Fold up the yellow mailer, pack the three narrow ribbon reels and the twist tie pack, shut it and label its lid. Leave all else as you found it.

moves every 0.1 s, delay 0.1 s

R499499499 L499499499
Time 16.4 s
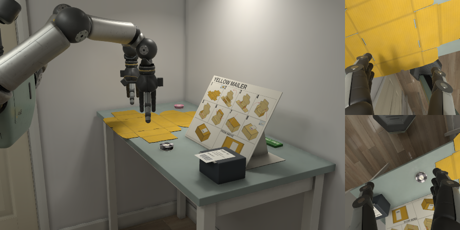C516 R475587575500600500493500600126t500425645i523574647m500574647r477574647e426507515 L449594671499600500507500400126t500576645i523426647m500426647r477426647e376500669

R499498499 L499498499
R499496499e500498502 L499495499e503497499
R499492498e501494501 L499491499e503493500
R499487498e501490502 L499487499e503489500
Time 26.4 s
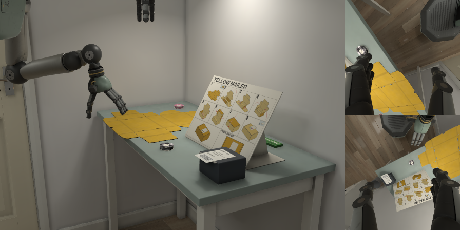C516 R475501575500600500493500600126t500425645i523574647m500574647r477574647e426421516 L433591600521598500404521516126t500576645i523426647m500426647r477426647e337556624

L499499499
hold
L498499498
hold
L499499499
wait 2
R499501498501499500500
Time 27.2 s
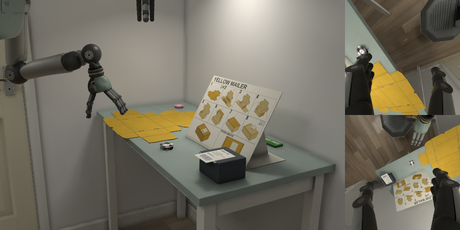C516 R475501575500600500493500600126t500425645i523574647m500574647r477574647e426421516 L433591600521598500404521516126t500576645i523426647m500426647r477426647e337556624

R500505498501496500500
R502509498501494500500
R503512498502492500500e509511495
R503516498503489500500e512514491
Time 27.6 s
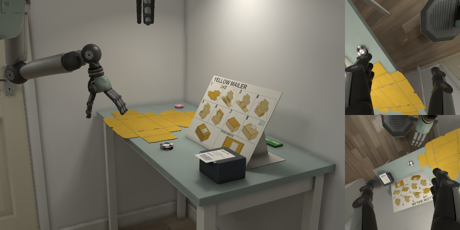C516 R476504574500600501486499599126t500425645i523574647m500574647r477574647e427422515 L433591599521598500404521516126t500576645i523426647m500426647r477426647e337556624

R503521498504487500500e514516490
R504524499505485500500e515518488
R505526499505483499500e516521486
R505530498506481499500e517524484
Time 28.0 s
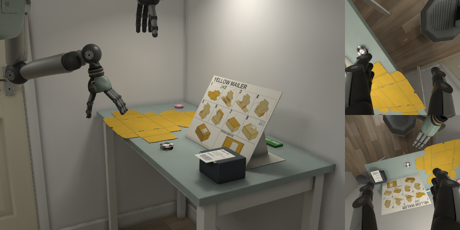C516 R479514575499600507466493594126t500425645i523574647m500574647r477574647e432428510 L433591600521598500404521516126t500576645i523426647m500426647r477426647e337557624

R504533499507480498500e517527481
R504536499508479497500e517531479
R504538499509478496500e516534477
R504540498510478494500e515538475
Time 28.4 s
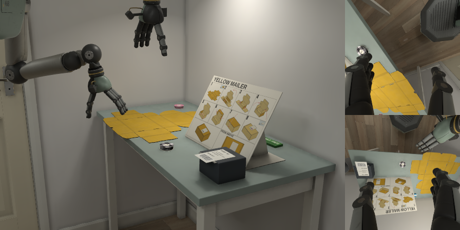C516 R481529575499599517439486578126t500425645i523574647m500574647r477574647e439439502 L433591600521598500404521516126t500576645i523426647m500426647r477426647e337556624

R503541497510478493500e513541473
R501541498510478491500e511544473 Le501501495
R498539502511480490500e507544474
R493536511512482489500e504546478
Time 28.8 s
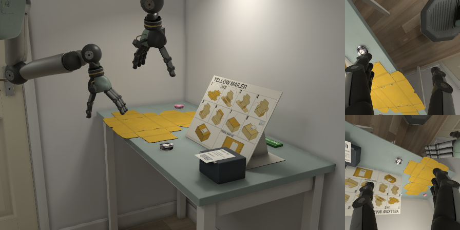C516 R483549575503594533414486548126t500425645i523574647m500574647r477574647e445461488 L433591599521598500404521516126t500576645i523426647m500426647r477426647e336557623

R488531523514484487500e502550481 Le501499499
R483519537516488486500e498549485
R479510545518491486500e495553489
R480498546519495486500e492552492
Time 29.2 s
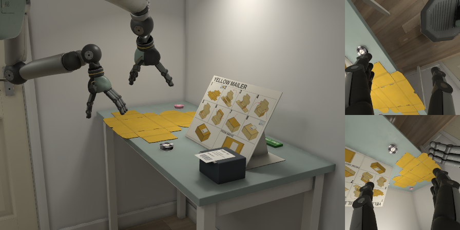C516 R478559587511585551405494530126t500425645i523574647m500574647r477574647e446477482 L433591599521598500404521516126t500576645i523426647m500426647r477426647e336557623

R484491540519500487500e489550492
R488485532518504487500e485551491
R494481522516508488500e482550491
R499479513514511490500e479548493
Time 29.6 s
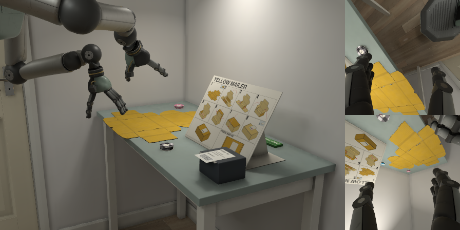C516 R473554604527566570405506531126t500425645i523574647m500574647r477574647e441499479 L433591599521598500404521516126t500576645i523426647m500426647r477426647e336557623

R503480506512514493500e476547497
R505483501509516496500e474546502
R507487496507518500500e472544508
R509491491505519503500e470542512
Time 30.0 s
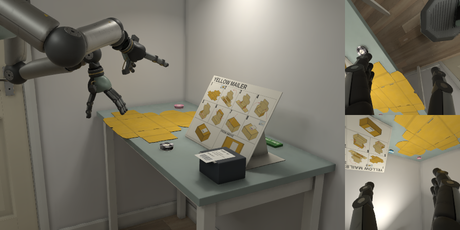C516 R475546606548552571415508552126t500425645i523574647m500574647r477574647e431519478 L433591599521598500404521516126t500576645i523426647m500426647r477426647e336557623

R510496483502519505500e468539513
R510503475501520507500e466537512
R509510468499520509500e465533511
R507517462498520511500e464530510
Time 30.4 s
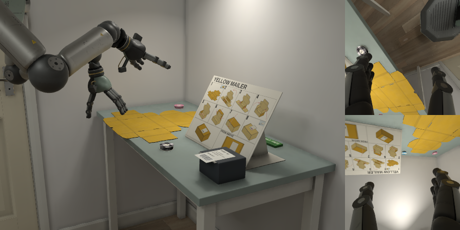C516 R480546597561555557433499574126t500425645i523574647m500574647r477574647e417536483 L433591599521598500404521516126t500576645i523426647m500426647r477426647e336557623

R504522457497519512500e463527510
R499526455495518513500e464522508
R495530453494517514500e465519508
R490532453494516515500e466516507
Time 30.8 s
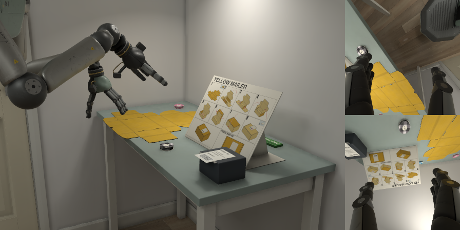C516 R480559575561572533459492591126t500425645i523574647m500574647r477574647e396550489 L433591599521598500404521516126t500576645i523426647m500426647r477426647e336557623

R486533453494515515500e468514506
R482532455494513515500
R479531458494512515500
R477529460494511514500
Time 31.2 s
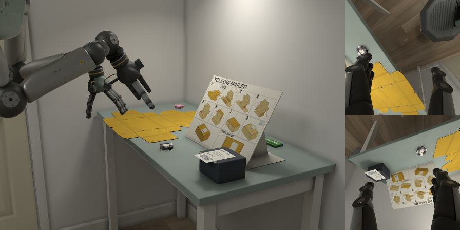C516 R474573557549585518478493597126t500425645i523574647m500574647r477574647e385555491 L433591599521598500404521516126t500576645i523426647m500426647r477426647e336557623

R476526464495509513500
R476524467496508513500
R477520472496507511500
R479517477496506510500
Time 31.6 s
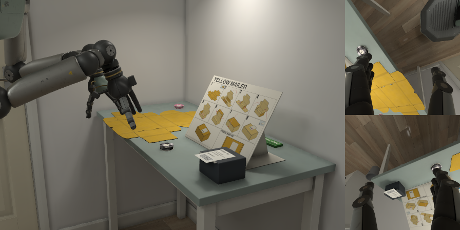C516 R463584542533594507492496600126t500425645i523574647m500574647r477574647e373558494 L433591599521598500404521516126t500576645i523426647m500426647r477426647e336557623

R482514480497505508500
R485510485498503506500
R489506489498502504500
R493503494499501503500
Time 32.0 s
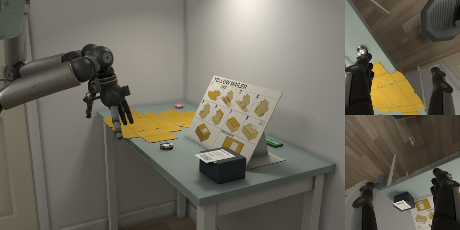C516 R455590534522597501498499600126t500425645i523574647m500574647r477574647e367559494 L433591599521598500404521516126t500576645i523426647m500426647r477426647e337557623

R497501498499501501500
hold
R500499500500500500500
hold
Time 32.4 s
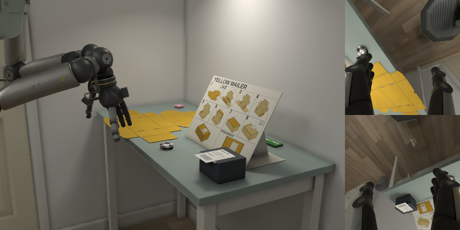C516 R455590533521598500499500600126t500425645i523574647m500574647r477574647e366559494 L433591599521598500404521516126t500576645i523426647m500426647r477426647e337557623

hold
B503506506
B508516517
B513528530
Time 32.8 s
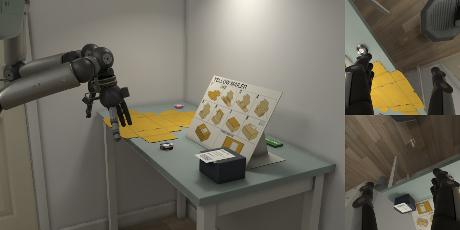C516 R455590535521598501498499600126t500425645i523574647m500574647r477574647e367559495 L433590601521598501403521515126t500576645i523426647m500426647r477426647e336557624

B518539541
B522548550
B524554556
B525557560
